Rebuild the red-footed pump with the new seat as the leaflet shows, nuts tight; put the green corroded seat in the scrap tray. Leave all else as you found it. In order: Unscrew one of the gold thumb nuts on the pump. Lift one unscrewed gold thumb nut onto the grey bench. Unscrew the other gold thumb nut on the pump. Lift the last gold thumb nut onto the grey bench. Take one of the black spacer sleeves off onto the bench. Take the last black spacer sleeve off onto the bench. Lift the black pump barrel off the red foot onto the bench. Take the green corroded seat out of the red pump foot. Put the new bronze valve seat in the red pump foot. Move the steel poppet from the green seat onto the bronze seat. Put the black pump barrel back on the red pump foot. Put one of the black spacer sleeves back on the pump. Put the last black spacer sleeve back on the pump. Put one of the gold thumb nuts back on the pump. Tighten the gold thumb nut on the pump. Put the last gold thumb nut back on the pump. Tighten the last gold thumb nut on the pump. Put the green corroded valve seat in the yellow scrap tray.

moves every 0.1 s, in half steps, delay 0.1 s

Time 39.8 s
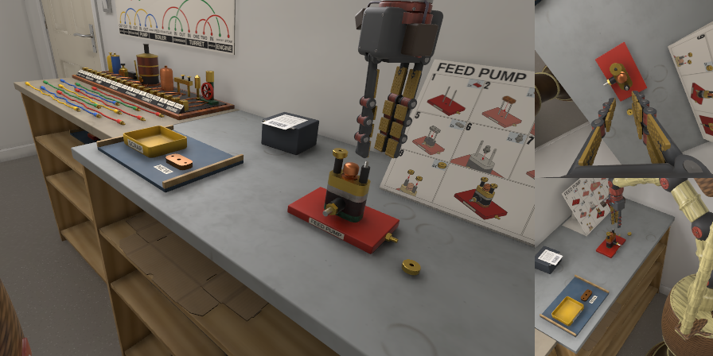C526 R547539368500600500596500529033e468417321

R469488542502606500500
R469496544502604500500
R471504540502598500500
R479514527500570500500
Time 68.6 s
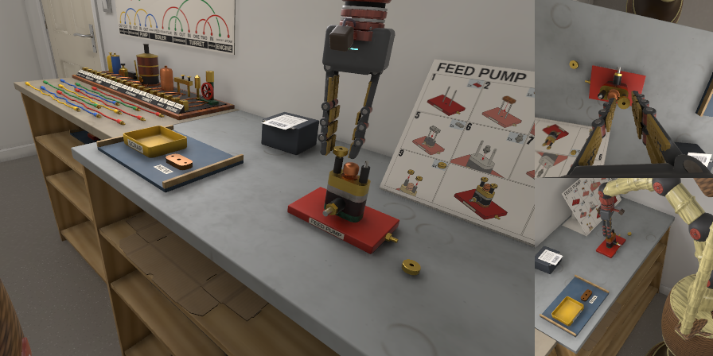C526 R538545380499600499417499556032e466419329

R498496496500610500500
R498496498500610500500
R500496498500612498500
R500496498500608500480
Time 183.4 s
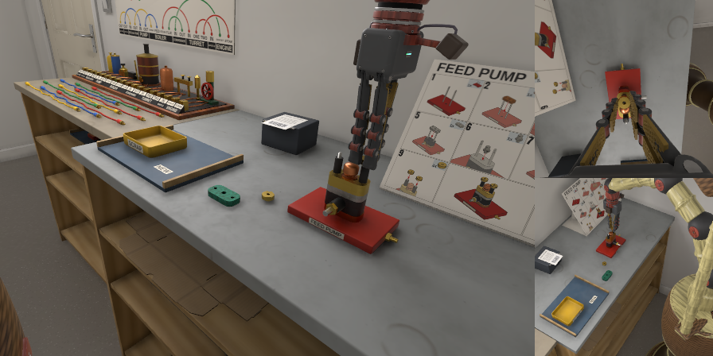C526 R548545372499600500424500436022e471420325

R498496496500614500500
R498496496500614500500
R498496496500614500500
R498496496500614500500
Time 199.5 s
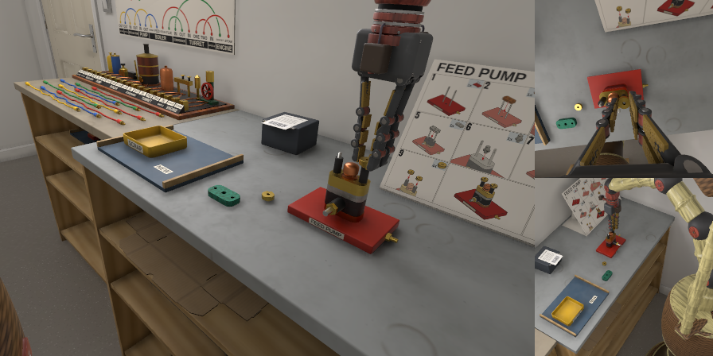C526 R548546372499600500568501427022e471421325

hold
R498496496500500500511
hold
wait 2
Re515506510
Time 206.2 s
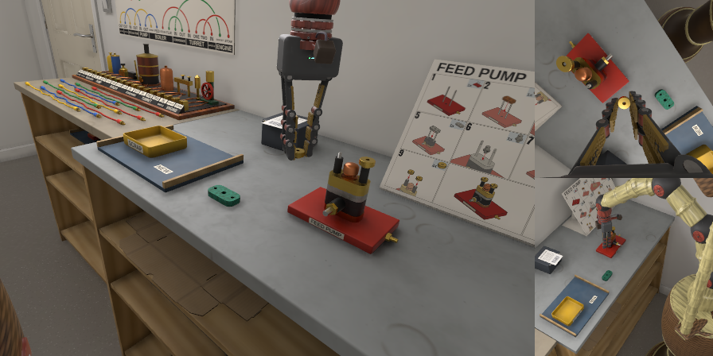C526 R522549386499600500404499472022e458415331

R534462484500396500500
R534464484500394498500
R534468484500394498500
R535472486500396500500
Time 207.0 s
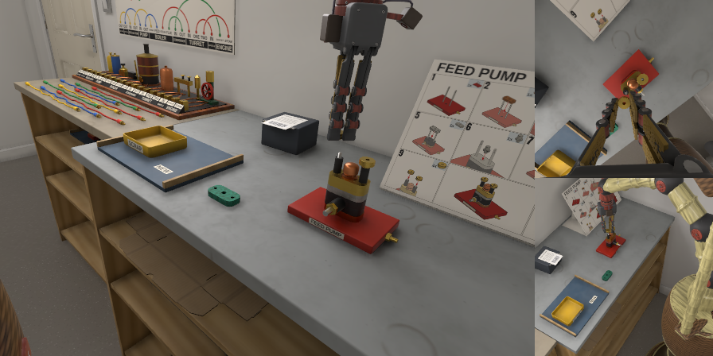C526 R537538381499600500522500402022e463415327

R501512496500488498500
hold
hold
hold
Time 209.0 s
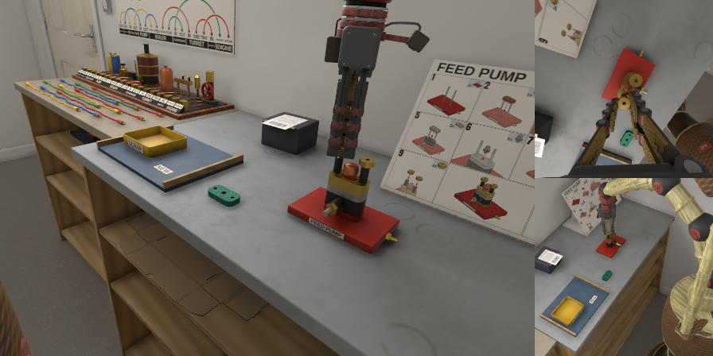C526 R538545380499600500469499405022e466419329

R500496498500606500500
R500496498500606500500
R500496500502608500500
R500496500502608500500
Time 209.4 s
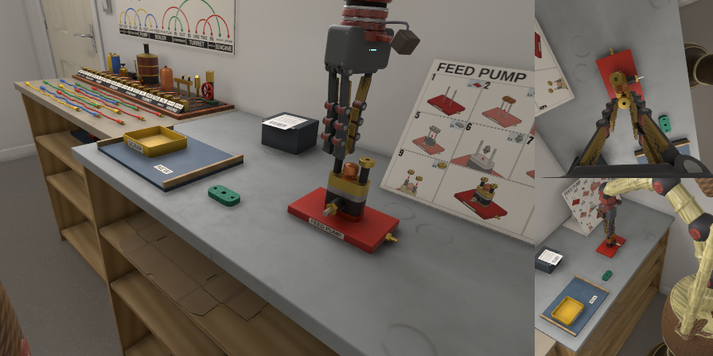C526 R538545380499600500411499454022e466419329

R500496500500608500500
R500496500500608500500
R500496500502608498500
R500496500502608498500
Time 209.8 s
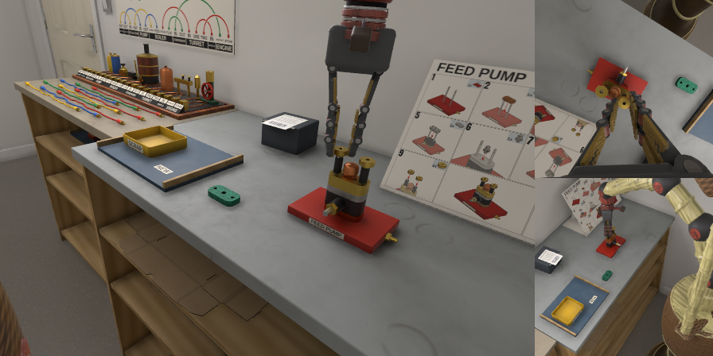C526 R538545380499600500405499530022e466419329

R500496500502608498500
R500496500500606500500
R500496500500606500500
R500496500502608498500
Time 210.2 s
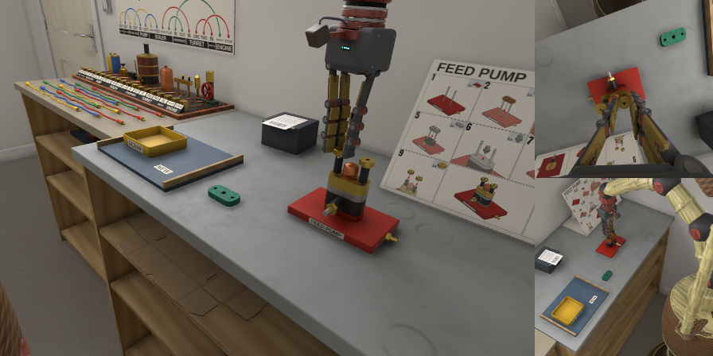C526 R538545380499600500453500588022e466419329

R500496500502608498500
R502496502500608498500
R502496502500608500500
R502496500502608498500
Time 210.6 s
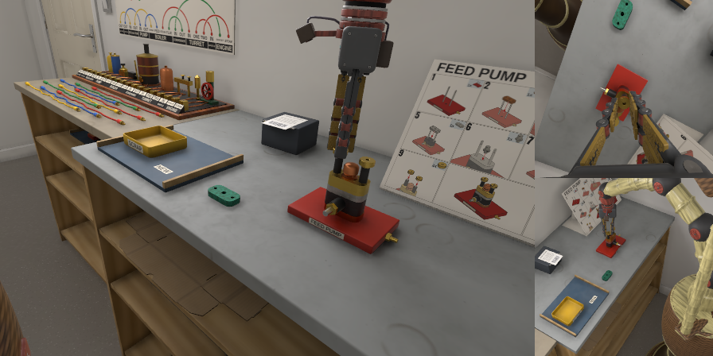C526 R538545380499600500528501596022e466419329

R502496500502606498500
R502496500502606498500
R502496500502608498500
R502496500502608498500
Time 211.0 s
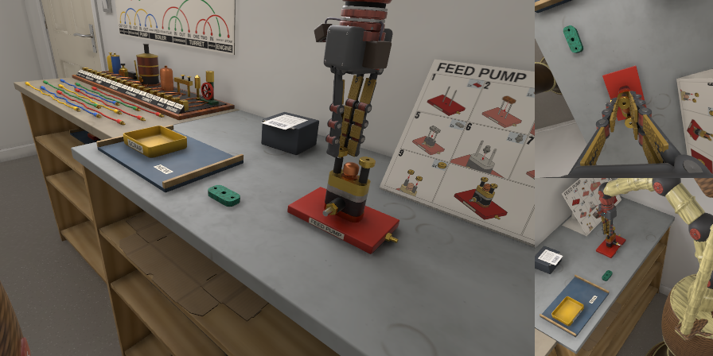C526 R538545380499600500587501549022e466419329

R502496500500608498500
R502496500500608498500
R502496500502604498510
R502496498502586498500
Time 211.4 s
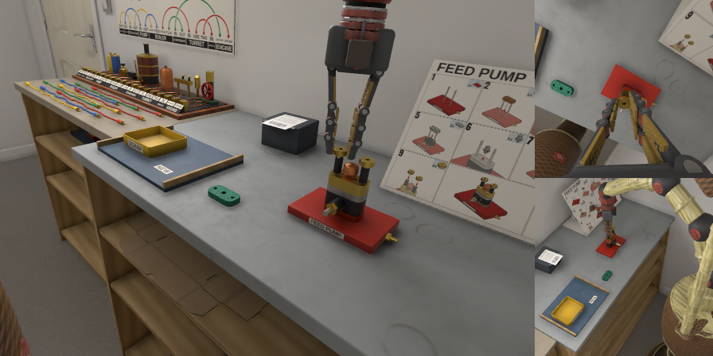C526 R538545380499600499596501473022e466419329

R502496498500564498500
R502496498500536498500
hold
hold
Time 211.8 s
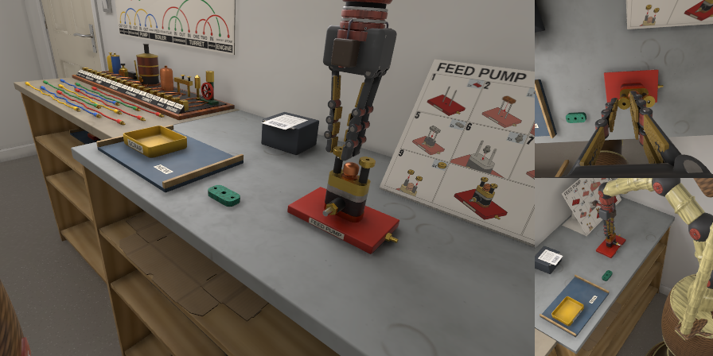C526 R538545380499600500573501432027e466419329

hold
hold
hold
R500496498500478500500
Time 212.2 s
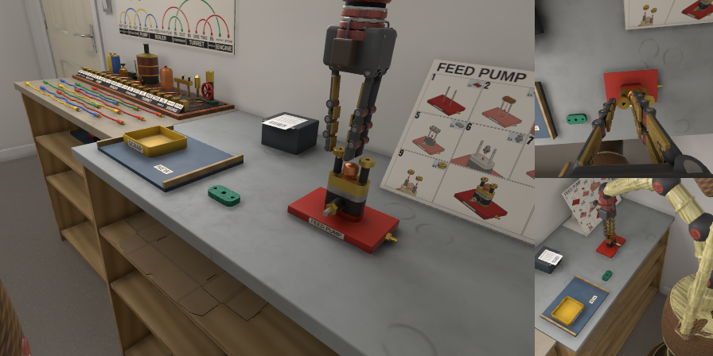C526 R538545380500600500573500431032e466419329

R500496498500452500500
R498496498500422500500
R498496496500400502500
R498496496500388502500
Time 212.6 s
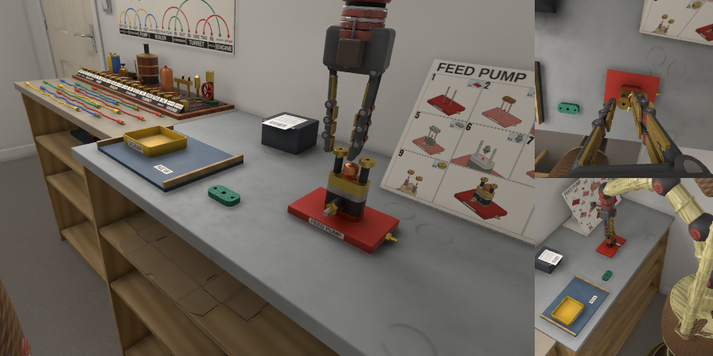C526 R538545380500600500591500458032e466419329

R500496496500386500500
R500496496502386500500
R500496496500386500500
R500496496500386500500
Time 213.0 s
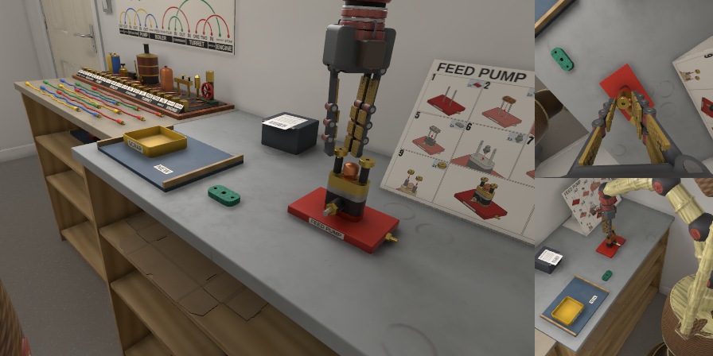C526 R538545380499600500592501538032e466419329

R498498498500386500500
R498498498500386500500
R498496496500386500500
R500496496500386500500
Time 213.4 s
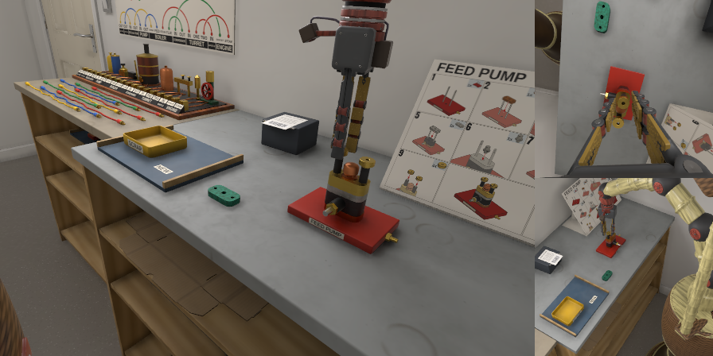C526 R538545380499600500534500594032e466419329

R500496496500386500500
R500496498500386500500
R500496498500386500500
R500496496500386500500
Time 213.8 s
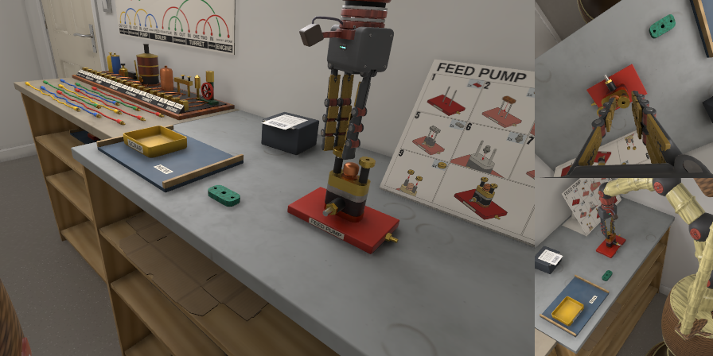C526 R538545380499600500453500588032e466419328

R498498496500386500500
R498496496500386500500
R498496498500386500500
R500496498500386500500
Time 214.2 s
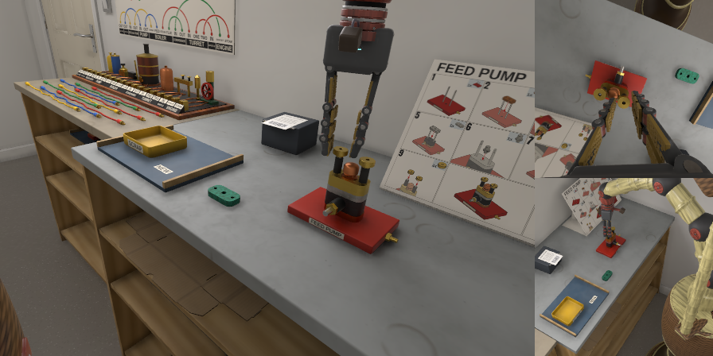C526 R538545380499600500403499524032e466419328

R500498498500386500500
R500496496500386500500
R498496496500388500500
R498496496500388500500
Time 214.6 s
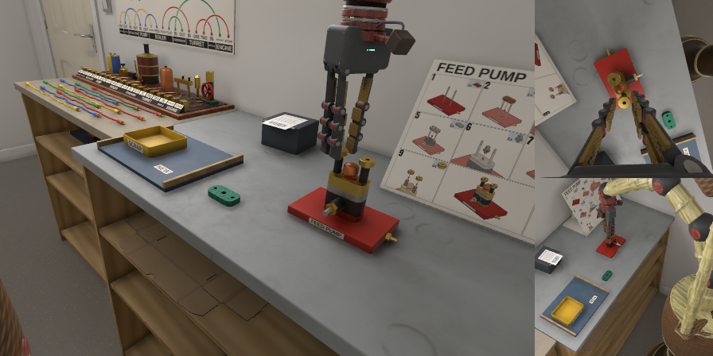C526 R538545380499600500417499444032e466419329

R498498498500386500500
R500496498502386500500
R500496496502390500480
R500496496500410500500
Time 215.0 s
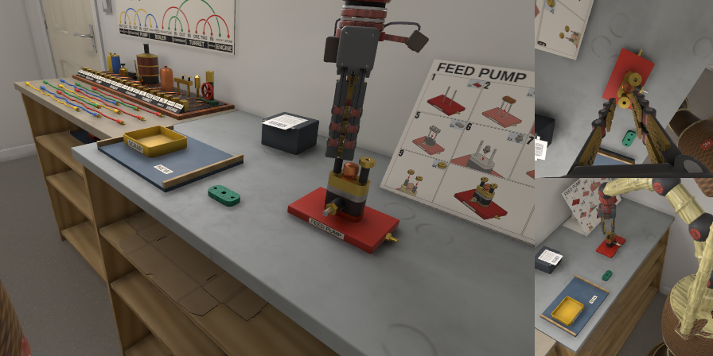C526 R538545380499600500485500401032e466419329

R498496496500438500500
R498496498500488500500
R500496496500534500500
R500498496500576500500
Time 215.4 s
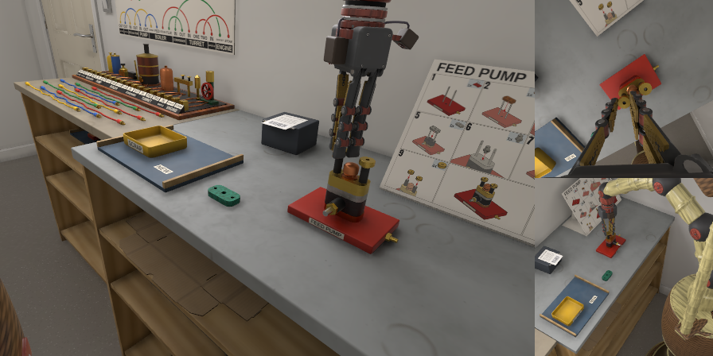C526 R538545380499600500528500404023e466419328

R500498496500602500500
R500498496500612500500
R500498496500614500500
R500498496500614500500
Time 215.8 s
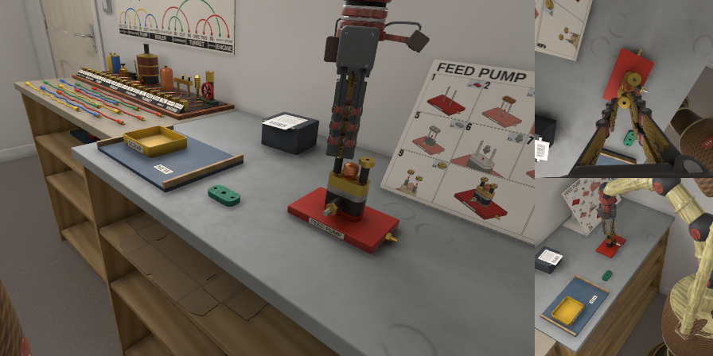C526 R538545380499600500463500407023e466419328

R498498496500614500500
R498498496500614500500
R498498496500614500500
R498498496500614500500
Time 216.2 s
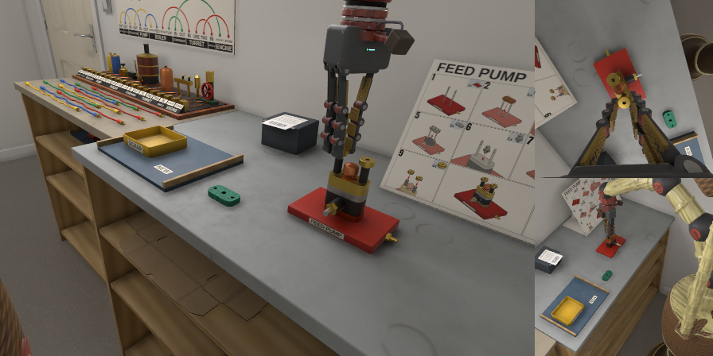C526 R538545380499600500406499465022e466419328

R498498498500614500500
R498498498500614500500
R498498498500614500500
R498498498500614500500
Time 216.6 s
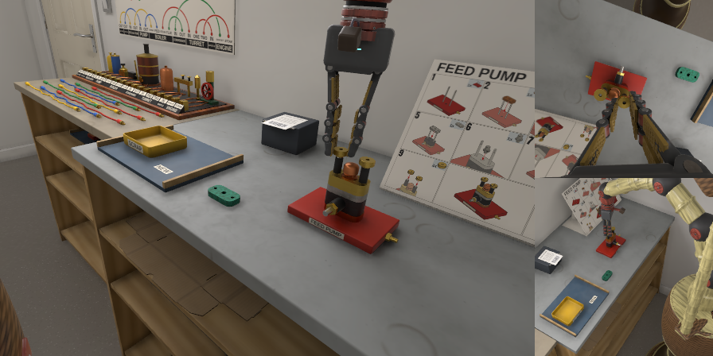C526 R538545380499600500411499546022e466419328

R498498498500614500500
R498498498500614500500
R498498498500614500500
R498498498500614500500
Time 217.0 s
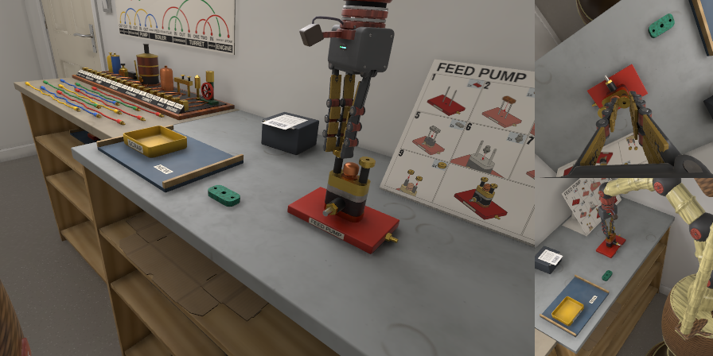C526 R538545380499600500474500597022e466419328

R498498500500614500500
R498498500500614500500
R500498500500614500500
R500498500500614500500
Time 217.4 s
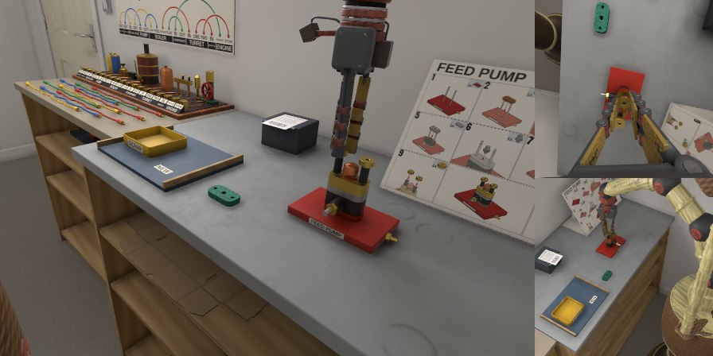C526 R538545380499600500554500584022e466419328

R500498500500614500500
R500498500500614500500
R500498500500614500500
R500498498500614500500
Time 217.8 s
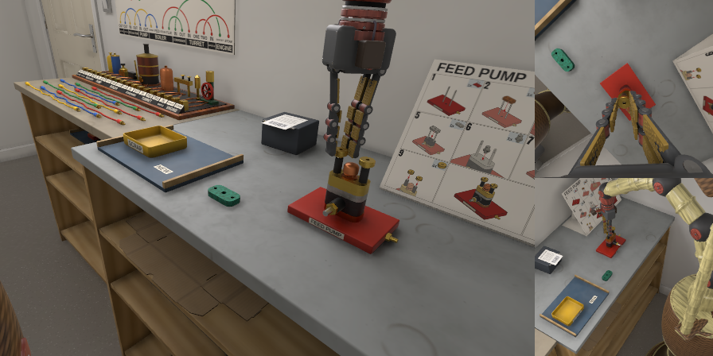C526 R538545380499600500599501517022e466419329

R500498498500610498510
R500498498500592498500
R500498498502566500500
R500496498502534500500
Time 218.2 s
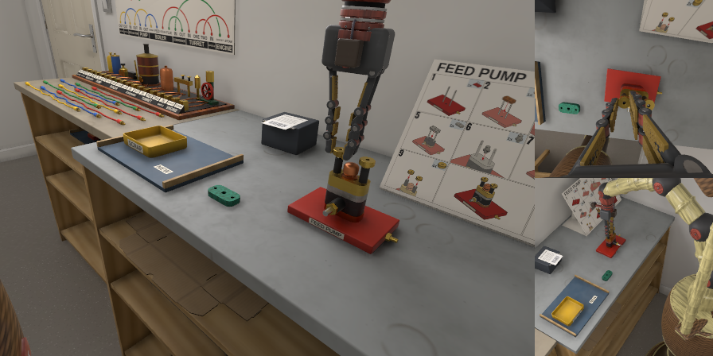C526 R538545380499600500582501443023e466419329

R500494496
Re513500510
R500496496500500500500
hold
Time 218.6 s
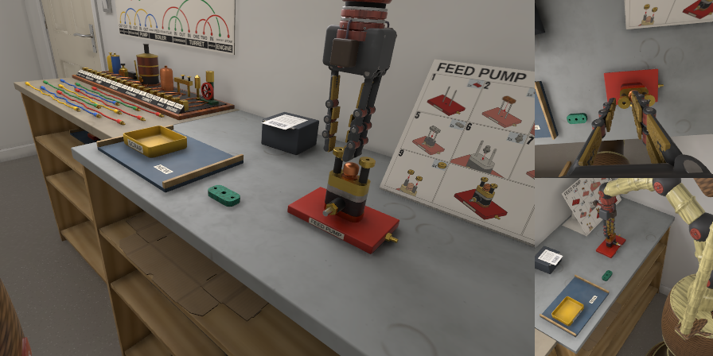C526 R538545380499600500573501431032e466418328

hold
hold
R498496498
hold
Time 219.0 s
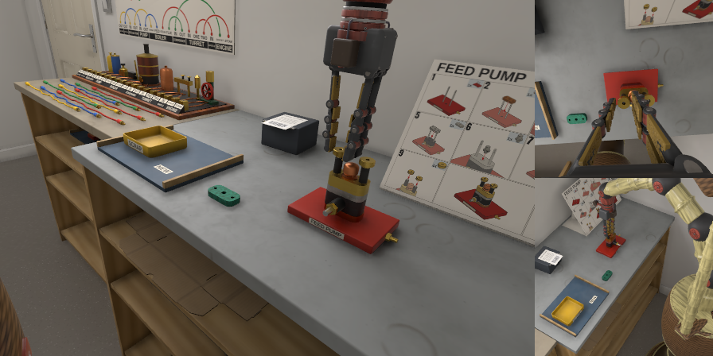C526 R538545380499600500573501431032e466418329

hold
hold
R500496496500478500500
R500496496500452500500
R500496496500422500500
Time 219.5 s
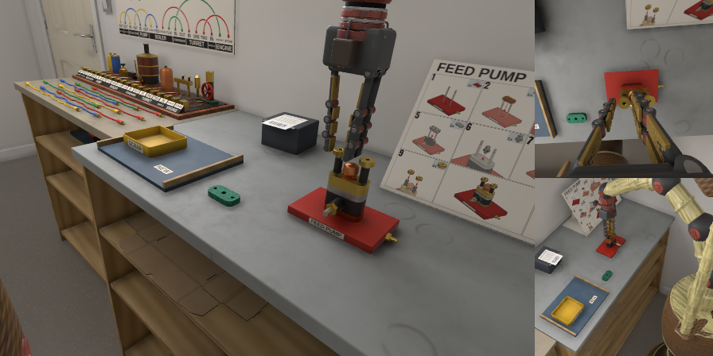C526 R538545380499600500577501436032e466418329

R498496498500400500500
R498496498500388500500
R500496496500386500500
R500498496500386500500
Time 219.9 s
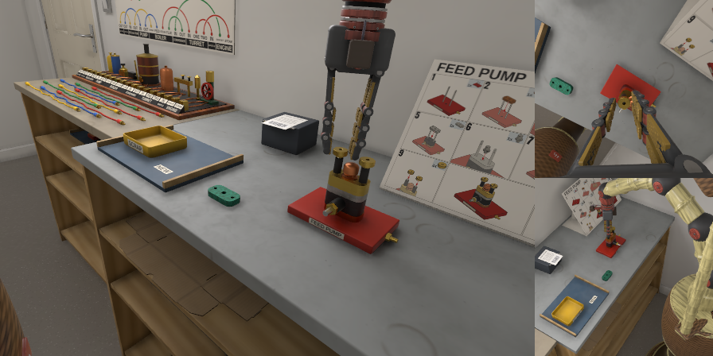C526 R538545380499600500600501497032e466418329

R500498496500386500500
R498496498500386500500
R498496498500386500500
R500496496500386500500
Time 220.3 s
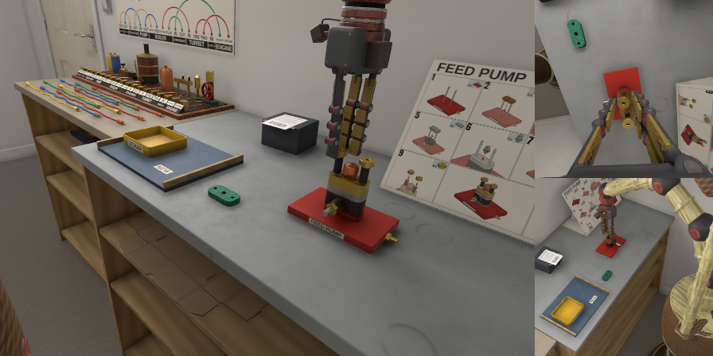C526 R538545380499600500569501572032e466418329

R500498496500386502500
R500496496500386502500
R500498496500386500500
R500496496500386500500
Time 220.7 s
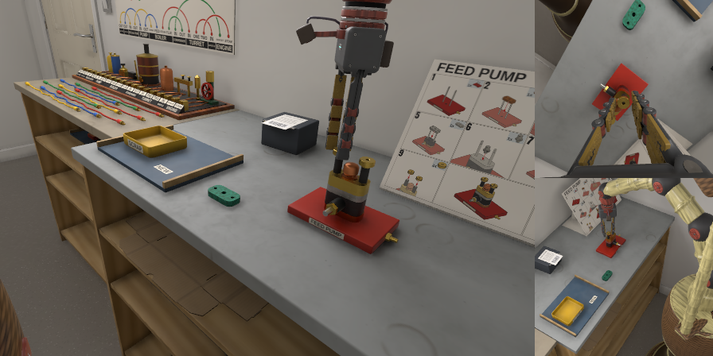C526 R538545380499600500493500600032e466419329

R498496498500386500500
R498496498500386500500
R498496496500386500500
R500496496500386500500
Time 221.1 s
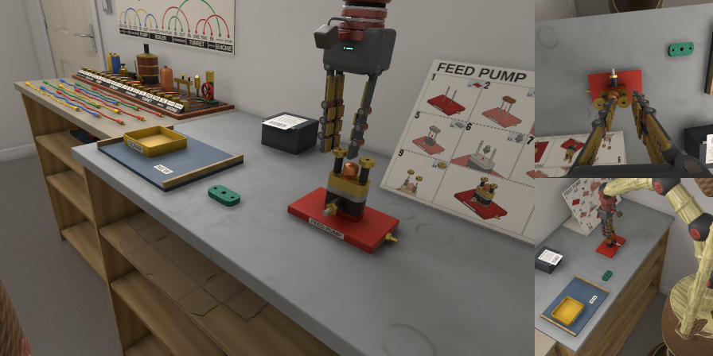C526 R538545380499600500421499562032e466418329

R500496498500386500500
R500498498500386500500
R500498498500386500500
R500498496500386500500
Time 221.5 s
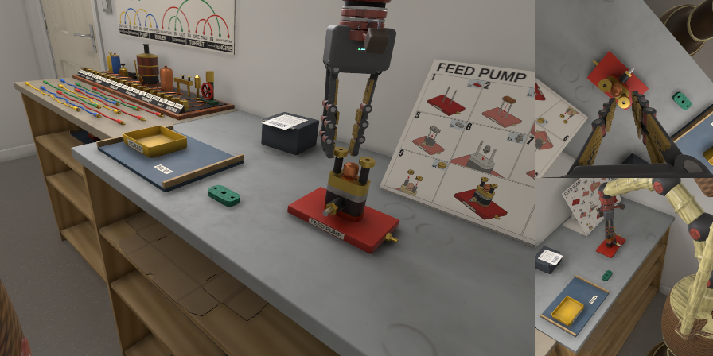C526 R538545380499600500401499483032e466419329

R498496496500386500500
R498496496500386500500
R498496498500388500500
R500496498500388500500
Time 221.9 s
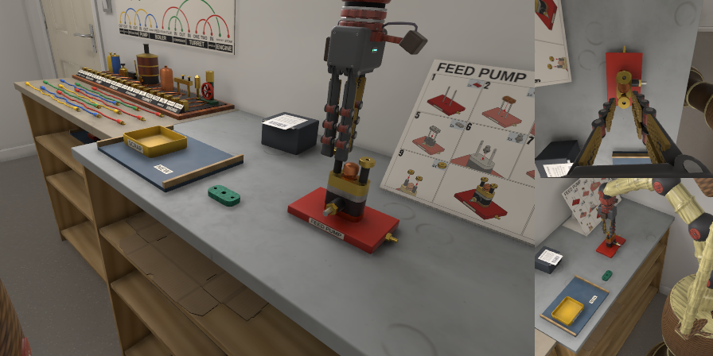C526 R538545380499600500447499415032e466418329

R500496498500390500480
R500496496500410500500
R498496496500438500500
R500496496502488500500
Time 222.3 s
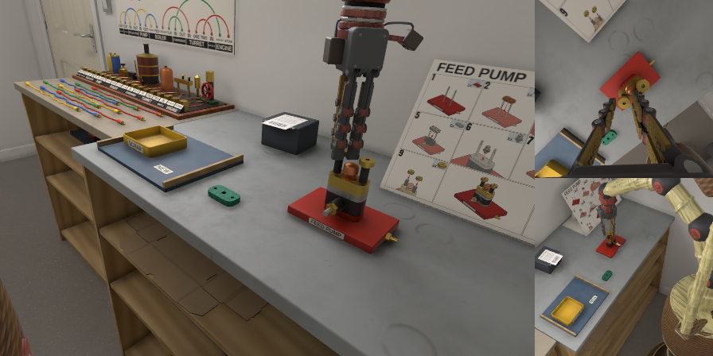C526 R538545380500600500519500402032e466419329

R500498496502534500500
R500498496500576502500
R498496498500600500500
R500496496500612500500
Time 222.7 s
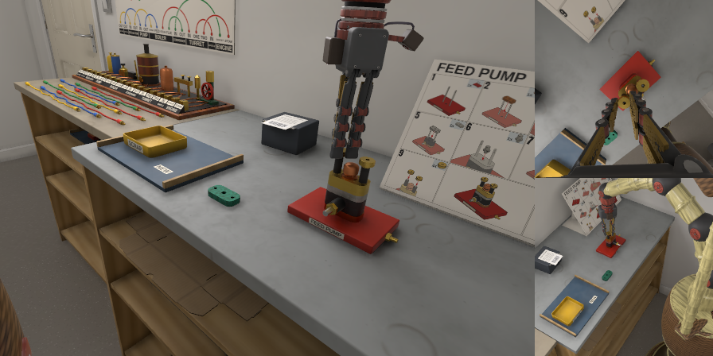C526 R538545380499600500503500400023e466419329

R500496496500614500500
R500496496500614500500
R498496496500614500500
R498496496500614500500
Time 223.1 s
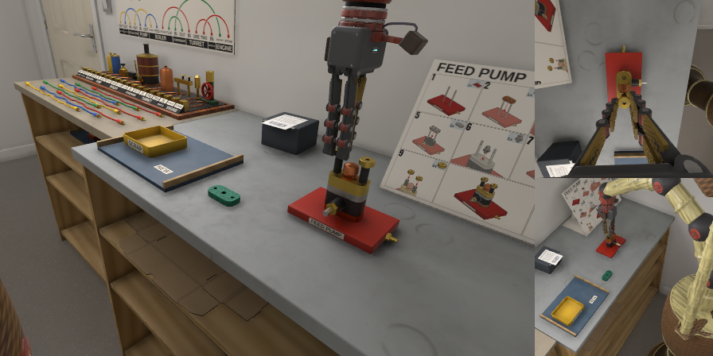C526 R538545380499600500429500430022e466419329

R498496496500614500500
R498496496500614500500
R498496498500614500500
R498496498500614500500
